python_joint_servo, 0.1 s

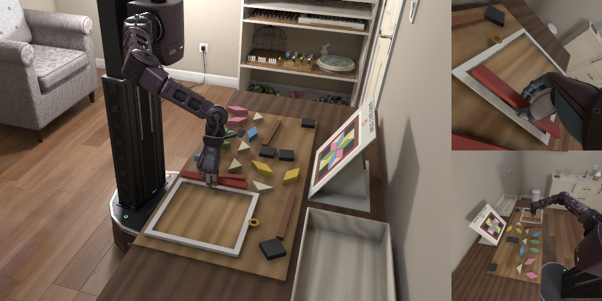R joints 90 57 -117 76 73 -68 106, 513 -412 72, -6 25 -97, 19 -95 -26, 18, tips 13 22 105, 20 53 106, 6 53 105, -8 34 51, -18 34 46. Torso joints 647. Base. Camera 975 -1312 824, -36 76 -54, 89 45 3
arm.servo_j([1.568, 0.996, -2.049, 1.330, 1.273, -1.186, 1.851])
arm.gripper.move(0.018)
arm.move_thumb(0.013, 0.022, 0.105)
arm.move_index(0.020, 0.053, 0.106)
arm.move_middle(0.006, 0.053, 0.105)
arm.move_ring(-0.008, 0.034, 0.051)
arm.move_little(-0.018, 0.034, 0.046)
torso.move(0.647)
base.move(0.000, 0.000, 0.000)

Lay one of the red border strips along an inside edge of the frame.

arm.servo_j([1.528, 0.987, -2.047, 1.300, 1.261, -1.149, 1.863])
arm.gripper.move(0.003)
arm.move_thumb(0.013, 0.029, 0.103)
arm.move_index(0.020, 0.049, 0.105)
arm.move_middle(0.005, 0.050, 0.104)
arm.move_ring(-0.008, 0.034, 0.052)
